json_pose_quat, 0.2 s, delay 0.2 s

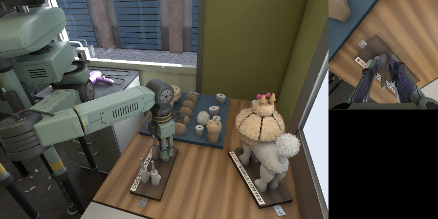R 550 -199 67, 0 -1 -100, 38 -93 0, 31. Base. Camera 538 -744 631, 3 82 -57, 99 -9 -7
{"arm": {"position": [0.550, -0.199, 0.067], "rotation": [0.003, 0.981, 0.193, -0.002], "gripper": 0.031}, "base": [0.000, 0.000, 0.000]}

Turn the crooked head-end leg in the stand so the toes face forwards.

{"arm": {"gripper": 0.018}}
